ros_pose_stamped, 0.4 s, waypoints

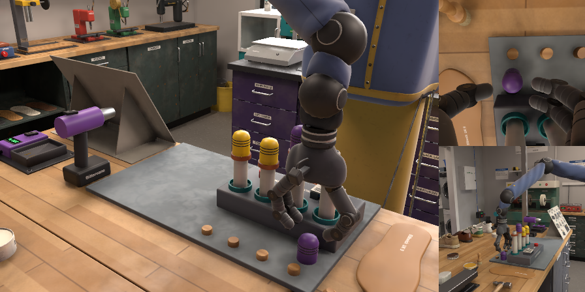R 808 190 962, 0 1 -100, -8 -100 -1, 56, tips 0 -40 164, 15 39 166, -15 39 166. Base. Camera 1459 473 1428, -73 -56 -39, -61 79 0
pose: {position: {x: 0.8083, y: 0.1904, z: 0.9621}, orientation: {x: -0.999, y: 0.040, z: 0.000, w: 0.005}}
gripper: {position: 0.0559}
thumb: {thumb_x: 0.0000, thumb_y: -0.0398, thumb_z: 0.1644}
index: {index_x: 0.0152, index_y: 0.0386, index_z: 0.1664}
middle: {middle_x: -0.0152, middle_y: 0.0386, middle_z: 0.1664}
base: {forward: 0.0000, left: 0.0000, turn_left: 0.000}

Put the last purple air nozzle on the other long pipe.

pose: {position: {x: 0.8091, y: 0.1912, z: 0.9027}, orientation: {x: -0.999, y: 0.040, z: 0.001, w: -0.001}}
gripper: {position: 0.0450}
thumb: {thumb_x: 0.0000, thumb_y: -0.0347, thumb_z: 0.1599}
index: {index_x: 0.0152, index_y: 0.0323, index_z: 0.1598}
middle: {middle_x: -0.0152, middle_y: 0.0315, middle_z: 0.1599}
